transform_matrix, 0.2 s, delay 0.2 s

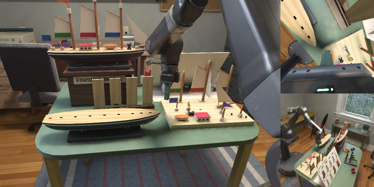R 613 39 144, 0 0 -100, 87 -49 0, 0. Base. Camera -97 303 524, 88 -18 -44, -19 -98 2
matrix: 0.489 0.872 0.002 0.613 0.872 -0.489 -0.002 0.039 -0.001 0.003 -1.000 0.144; gripper: 0.000
base: 0.000 0.000 0.000

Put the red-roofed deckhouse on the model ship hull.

matrix: 0.411 0.912 0.004 0.606 0.912 -0.411 -0.003 0.000 -0.001 0.005 -1.000 0.128; gripper: 0.040
